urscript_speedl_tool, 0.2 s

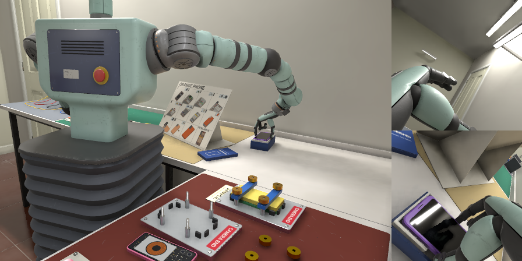R 308 338 1179, 3 100 1, -89 2 46, 36, tips 13 7 105, 13 74 106, 5 38 53. L -451 -98 1413, 8 -11 99, 90 44 -3, 81, tips 13 10 103, 18 -89 104, 3 -89 105. Base. Camera 386, 1 27 96, 100 -2 0

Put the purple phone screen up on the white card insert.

speedl(in_tool([-0.006, -0.007, 0.012, -0.10, 0.06, 0.00]), a=5) # right
rq_move(189) # right
set_thumb([0.000, 0.000, 0.000]) # right
set_index([0.000, 0.000, 0.000]) # right
set_middle([0.000, 0.000, 0.000]) # right
speedl(in_tool([0.000, 0.000, 0.000, 0.00, 0.00, 0.00]), a=5) # left
rq_move(0) # left
set_thumb([0.000, 0.000, 0.000]) # left
set_index([0.000, 0.000, 0.000]) # left
set_middle([0.000, 0.000, 0.000]) # left
set_base([0.000, 0.000, 0.00])
